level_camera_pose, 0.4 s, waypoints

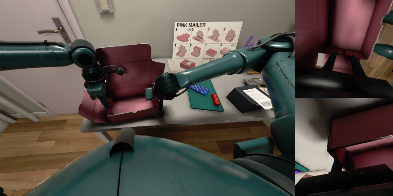R 36 376 329, -11 85 52, -98 0 -21, 13. L -176 337 274, 0 100 0, 15 0 -99, 44. Base. Head -10 49. Camera 417, 0 76 65, 100 0 0
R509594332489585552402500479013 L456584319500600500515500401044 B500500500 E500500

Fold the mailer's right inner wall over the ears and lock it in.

R509594333489585552402500479000 L456587318500600499515499401045
